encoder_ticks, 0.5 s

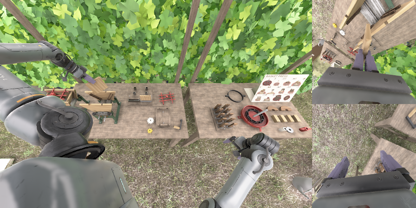R joints 39 -7 -7 62 -7 -102 16, 627 -132 302, 0 0 -100, 0 100 0, 94. L joints 53 126 -100 83 -35 48 66, 90 747 404, 38 -21 -90, 0 97 -22, 11. Torso joints 717. Base. Head 57 60. Camera 196 56 983, 27 42 -87, 84 -54 0
2489,1966,1974,2759,1970,889,2234,94,2651,3481,907,2992,1653,2588,2803,11,717,0,0,2048,2700,2733

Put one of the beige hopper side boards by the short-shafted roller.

2490,1966,1973,2759,1970,889,2234,94,2828,3534,738,2801,1603,2738,2984,0,717,0,0,2048,2699,2733
